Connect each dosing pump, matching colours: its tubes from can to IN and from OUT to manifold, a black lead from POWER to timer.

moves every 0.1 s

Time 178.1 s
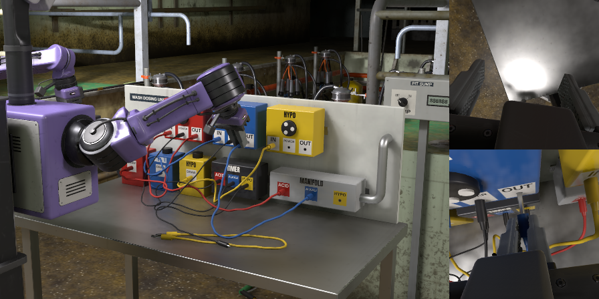C513 R513602717530582548585500448013e498545607 L385593736515598509555500416093e294555727

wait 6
R499499500
hold
hold
R502499505
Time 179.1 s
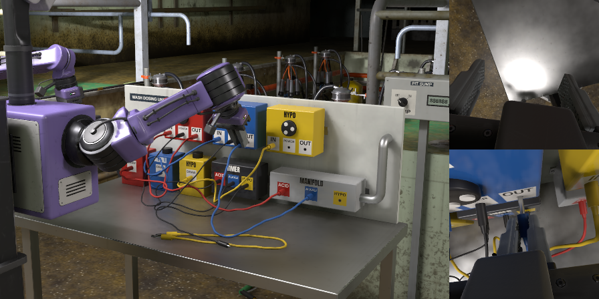C513 R514602718530582548585500447013e498544608 L385593736515598509555500416093e294555727

R505499510
R508499514
R510499516501499500500
R511499518
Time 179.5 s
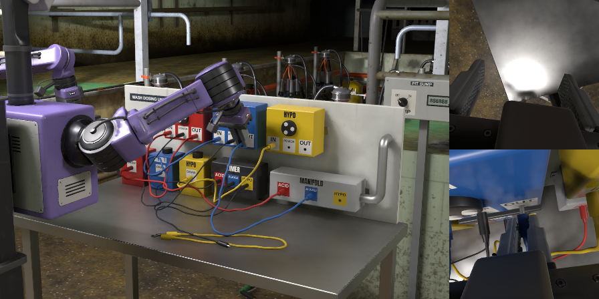C513 R515601721530583547585500448013e497544612 L385593736515598509555500416093e294555727

R511500519
R510500518
R507500514
hold
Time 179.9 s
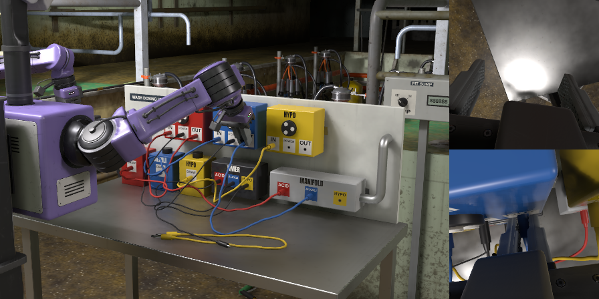C513 R517601723529584547585500448013e497544615 L384593735515598510555500416093e294555727

L501502504
hold
hold
hold
R502499505e503503494
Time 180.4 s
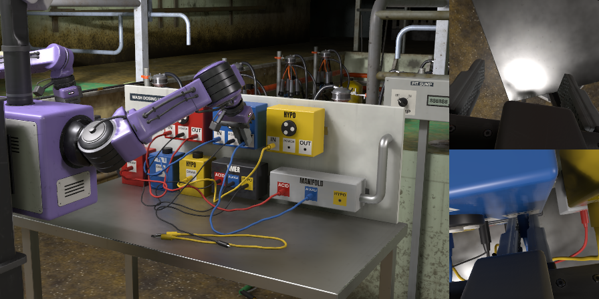C513 R517601723529584547585500448013e497544615 L384593735515598510555500416093e294555726

R498499499
R497499497 L502502504
hold
R497499498
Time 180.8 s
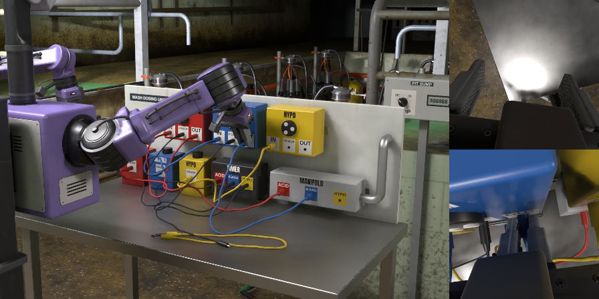C513 R517602723530582548585500448013e498545613 L385593737514599509555500417093e294554727

R497499498 L499500499
L500500500
R499499499500500500500 B500500500
R499499499
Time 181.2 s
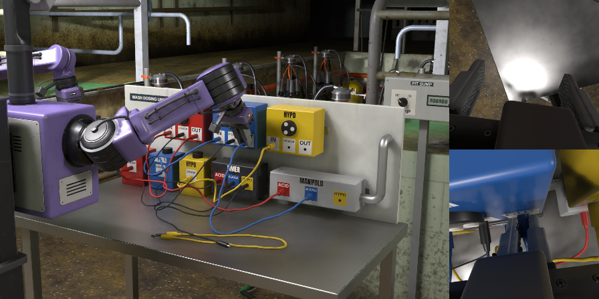C513 R517602723530582549585500448013e498545613 L385594737515599509555500417093e294554727

hold
hold
R500500500
hold
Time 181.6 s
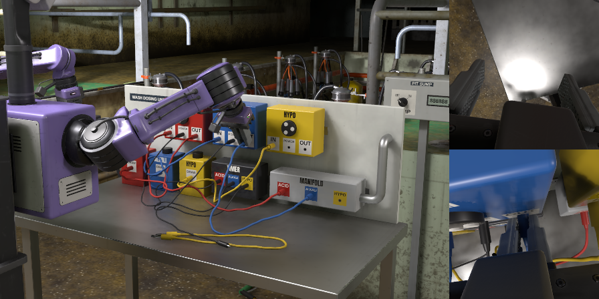C513 R517602723530582549585500448013e498545613 L385593736515598509555500417093e294554727

hold
hold
R500500500500500500517
R499499499
R498499498
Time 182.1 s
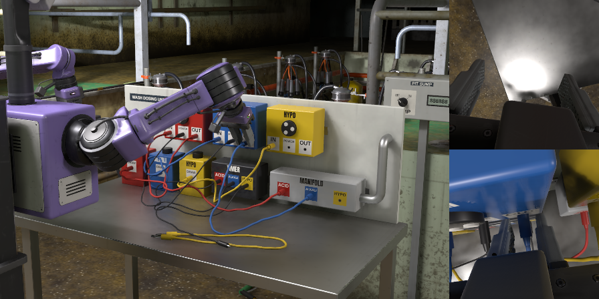C513 R517602723530582549585500448030e498545613 L385593736515598509555500417093e294554727

R498499497
hold
hold
hold
R498497498
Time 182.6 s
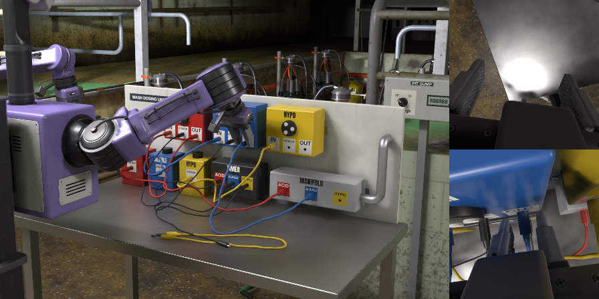C513 R516601722530582549585500448030e498545612 L385593736515598509555500417093e294554727

R496492495
R493486487500501500500
R489480479500504501500
R487485469499511502500
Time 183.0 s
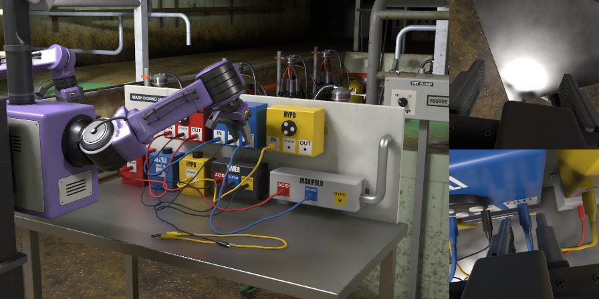C513 R514597718531582548585500447030e497543608 L385594737515598509555500417093e294554727

R487496461497520503497e495489480
R487512454495529504500e493488485
R488523450494535505500e491486491 L500500500
R488529447494539506500e489483495
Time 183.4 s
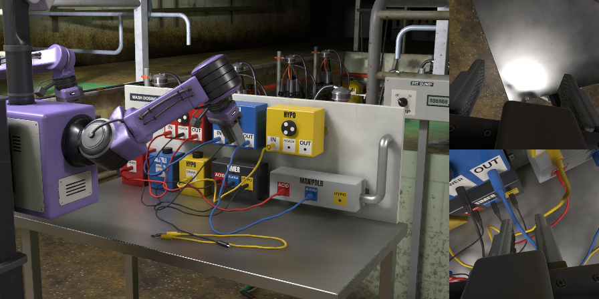C513 R509599703539585535565501424027e495539602 L385593736515599509555500417093e294554727

R487531446495541507500e488482497
R486531445496542507500e488483498
R485532445497542508500e489485498
R485532445498542508500e491488497
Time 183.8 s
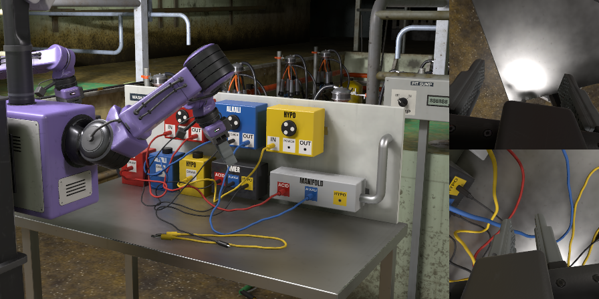C513 R504610685543590510521501402027e491533600 L385593736515598509555500417093e294554727

R484532446499542509500e492490495
R483531447500542508500e494493492
R483531448501542508500e495496488
R483530449501541508500e496499485
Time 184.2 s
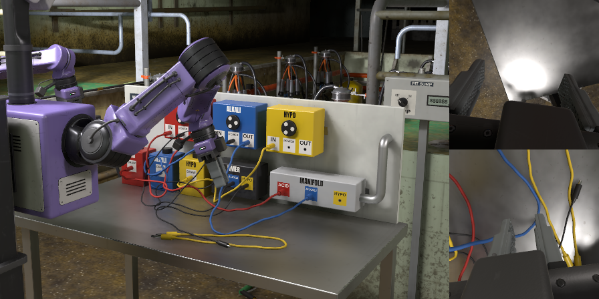C513 R499621666534594491470501404027e489531597 L385593736515598509555500417093e294554727

R483530451502540508500e495498483
R485524459502533506500e491492488
R489518470502525504500e487486495
R493510482501515502500e488486501
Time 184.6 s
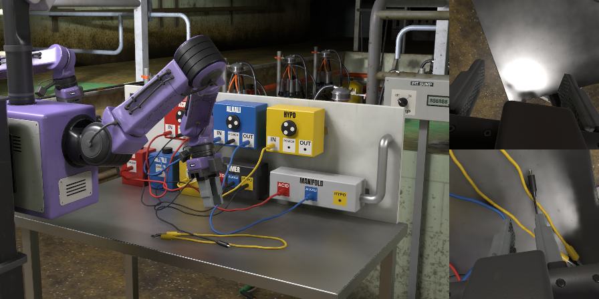C513 R494630651520596482434500425027e486529592 L385593736515598509555500417093e294554727

hold
R499501498
hold
R501500500500500500500
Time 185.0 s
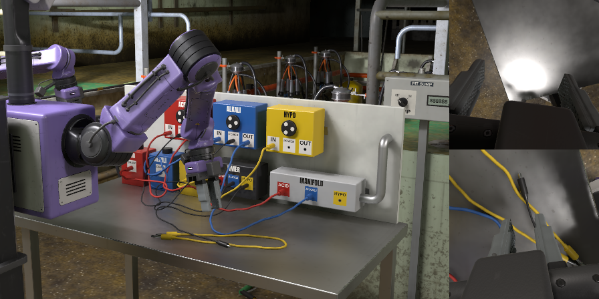C513 R493631649518597481429500429027e485527593 L385593736515598509555500417093e294554727

R500500500
hold
R501502498
R506508492498499497500e495494510
R512516485495497494500e491488522
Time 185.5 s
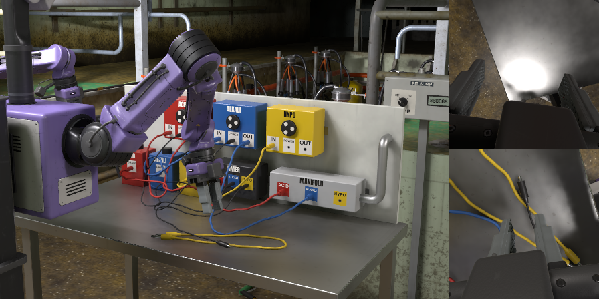C513 R494633647520596480429500429027e485526593 L385593736515598509555500417093e294554727

R520526476491496490500e484482544
R525533469488495488500e482484561
R526536468488494487500e480491572
R522533473490494489500e480500573
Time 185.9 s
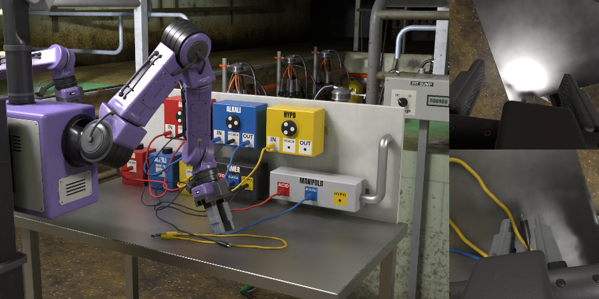C513 R502644637535589469434500425027e479521612 L385593736515598509555500417093e294554727

R514527483494496493500e480504564
R506519493e479505552
R497510501e481503536
R492504507e483501524
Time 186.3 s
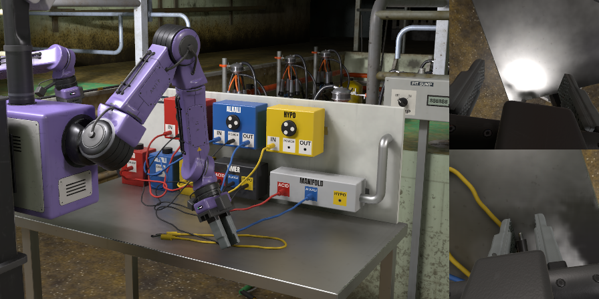C513 R504650634540586467436500423027e472523632 L385593736515598509555500417093e294554727

R487502511e486500517
R485502512e487500514
R486502511e489500511
R489502509
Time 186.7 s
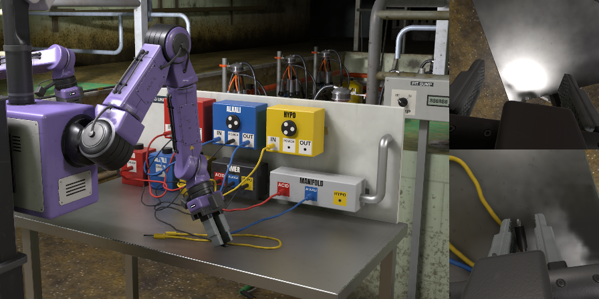C513 R500651638540585467436500423027e466522638 L385593736515598509555500417093e294554727

R493502505
hold
hold
R499501500500500501473
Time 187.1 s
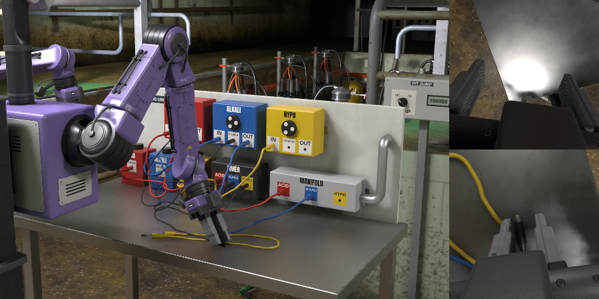C513 R499651639540585467436501423027e465522639 L385593736515598509555500417093e294554727

hold
Re497500503
hold
hold
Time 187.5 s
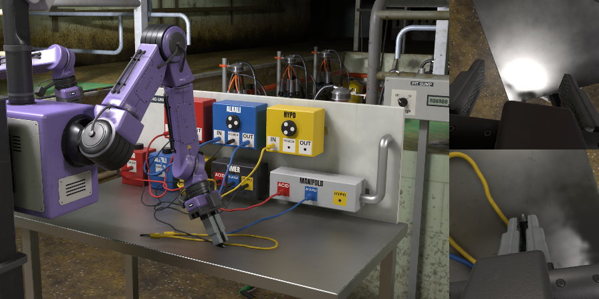C513 R499650639540586467436501423010e464522640 L385593736515598509555500417093e294554727

hold
R500493501500499501500e494494495
R502482503501497502500e487486487
R506464508502491504500e480473469
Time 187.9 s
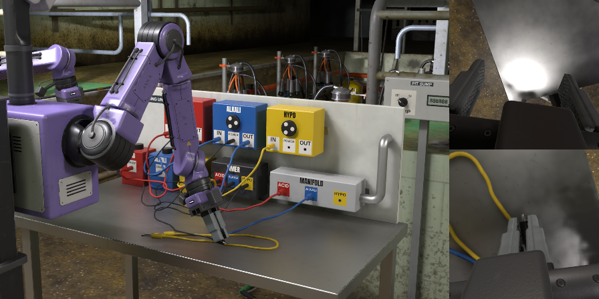C513 R499647640539586469438500422010e462521639 L385594736515599509555500417093e294554727

R510451512503485505500e479467451
R512451514503481506500e489471442
R512460514503481506500e501482443
R512469515503483506500e508490450
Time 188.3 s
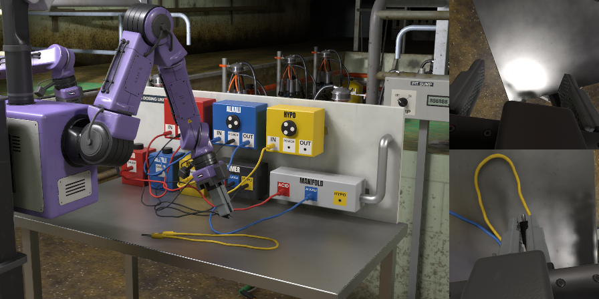C513 R503631645539590481456500410010e457511620 L384593736515598509555500417093e294554727

R512472515502484506500e487491476
R513472516502483506500e460490508
R514469519501481506500e446492527
R516467522502479505500e454497527
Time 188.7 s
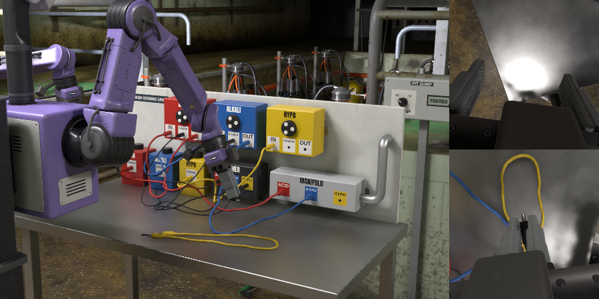C513 R508621651535593490476499403010e447507618 L385593736515598509555500417093e294554727

R518466525502477506500e473500516
R524464531502472508500e498500501
R529462538500466509500e524501487
R533467545499461508500e544504482
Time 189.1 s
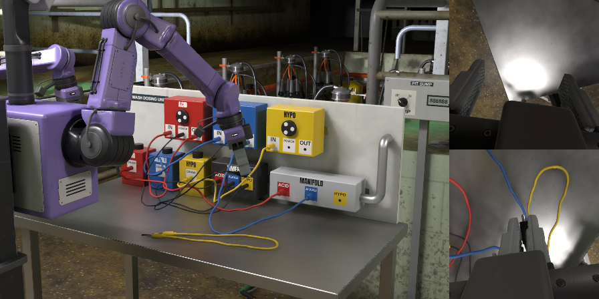C513 R516607662527596503512500401010e444507620 L385593736515598509555500417093e294554727

R535475547499459505500
R536486548501459500500
R536492548503460496500
R534497547507461491500
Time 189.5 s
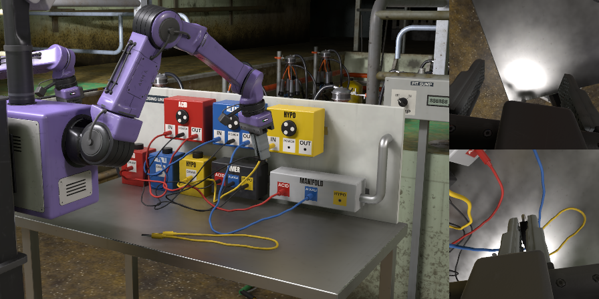C513 R529602679522596516558500418010e462512616 L385593736515598509555500417093e294554727

R532498545511464488500
R529498541516470485500
R525497537518477485500
R520497532516485487500
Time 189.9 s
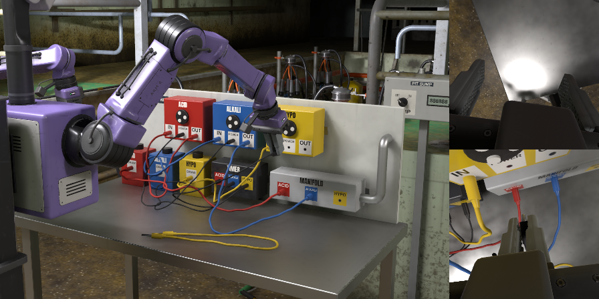C513 R539601693527587540583500444010e475518612 L385593736515598509555500417093e294554727

R516498527512492491500
R511499521
R507500515
hold
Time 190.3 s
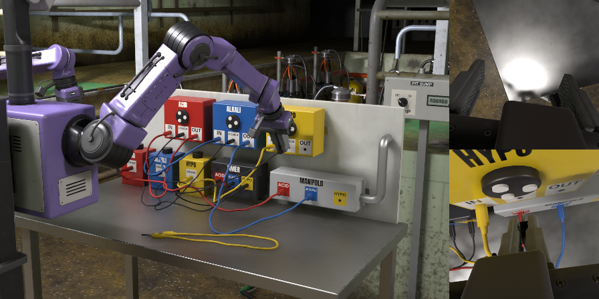C513 R544601701530582548585500448010e480522612 L385593736515598509555500417093e294554727

hold
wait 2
R500500500
hold
hold
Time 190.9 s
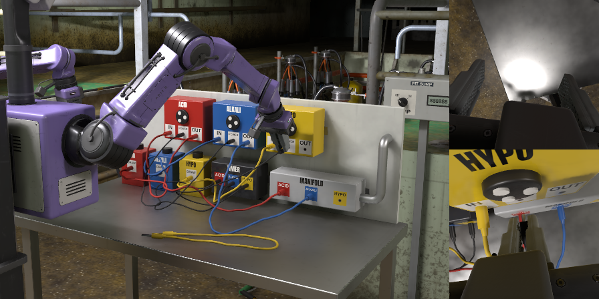C513 R544601701530582548585500447010e480522613 L385593736515598509555500417093e294554727

hold
hold
R503499506
R507498512
R509498515
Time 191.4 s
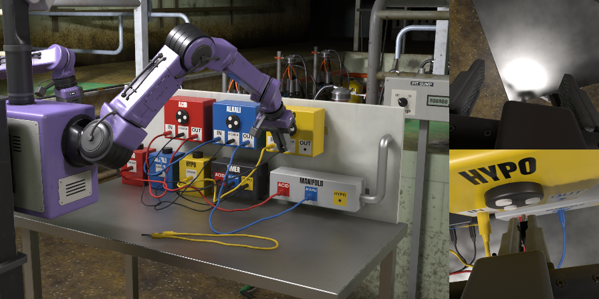C513 R545601703530582548585500448010e481523614 L385593736515598509555500417093e294554727

R508499513
R505500508
R502499504501500500500
hold
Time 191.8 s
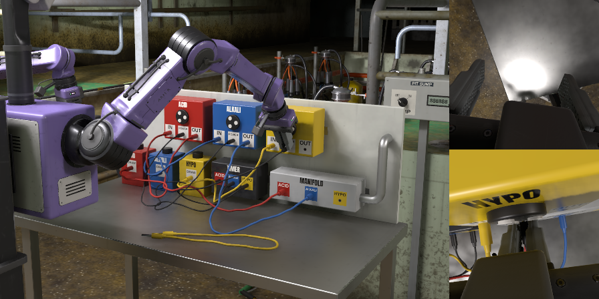C513 R546601705530583548585500448010e482525617 L385593736515598509555500417093e294554727

hold
R503499505
R505499507
hold
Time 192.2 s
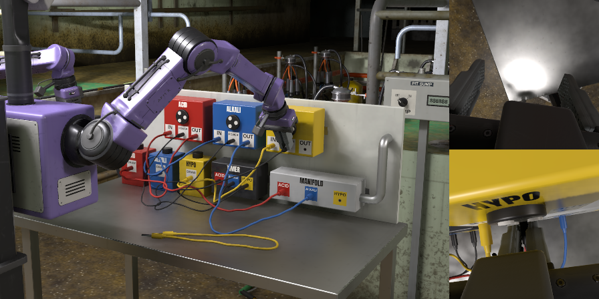C513 R547601705529583548585500448010e483526618 L384593736515598509555500417093e294554727

hold
hold
R501499503502500499500
R499499499 L501501502
R499499498
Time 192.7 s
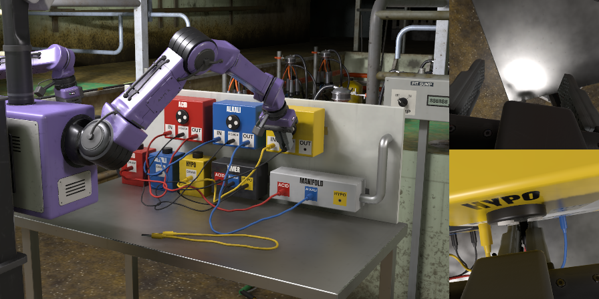C513 R547601705529582548585500448010e482525617 L385593736515598509555500417093e294554727

R499499498
hold
hold
hold
R499499500
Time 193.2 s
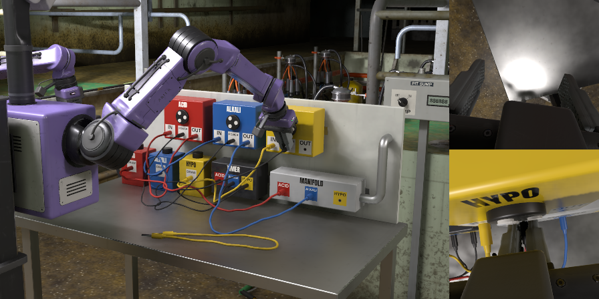C513 R546601705530582549585500448010e482525616 L385593736515599509555500417093e294554727

R499499500500500500511
hold
hold
hold
R500501499
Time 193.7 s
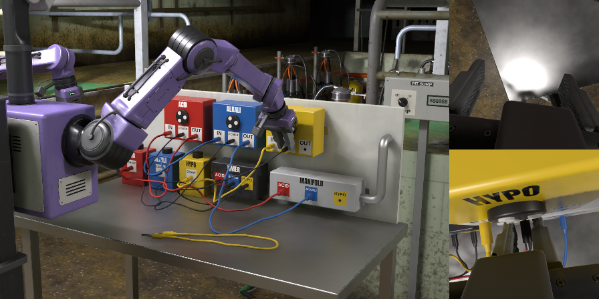C513 R546601705530582549585500448021e482525616 L384593736515598509555500417093e294554726

R498505495
R495508491
R495507492
hold
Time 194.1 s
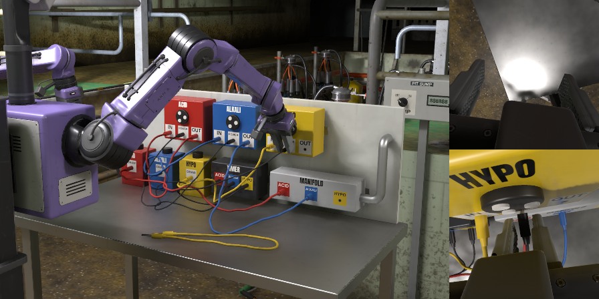C513 R545603703530582549585500448021e482524615 L385593736515598509555500417093e294554727

hold
R500501500
R500501500500500500478
R500500500
